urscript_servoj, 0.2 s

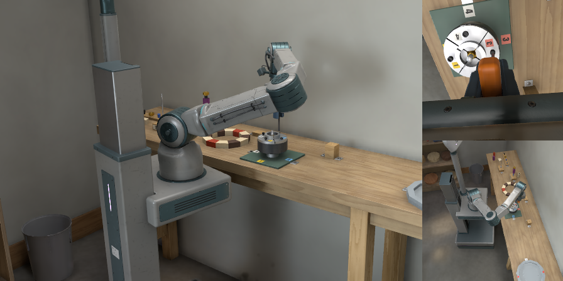R joints 66 71 108 117 116 -96 -42, 460 -43 153, -1 1 -100, 99 13 -1, 17. Torso joints 434. Base. Camera -892 -1448 720, 57 76 -32, 79 -61 -4
servoj([1.1535, 1.2351, 1.8866, 2.0363, 2.0264, -1.6808, -0.7325])
rq_move(215)
set_torso([0.434])
set_base([0.000, 0.000, 0.0000])

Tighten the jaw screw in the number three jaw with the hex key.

servoj([1.1477, 1.2528, 1.8964, 2.0404, 2.0155, -1.7024, -1.2001])
rq_move(255)
